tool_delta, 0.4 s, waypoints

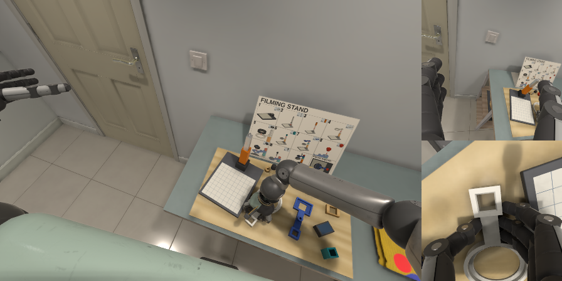R 188 844 249, -6 100 -6, -68 0 73, 21, tips 0 -22 145, 23 21 147, 0 17 146, -23 18 146. L -386 297 381, 51 36 78, 86 -23 -45, 126, tips 0 76 145, 23 -74 147, 0 -74 147, -23 -74 147. Base. Camera 1632, 0 80 60, 100 0 0

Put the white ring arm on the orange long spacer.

R500499499500500500482t500523491i500487496m500489496r500491497 L500500500500500500500 B500500500
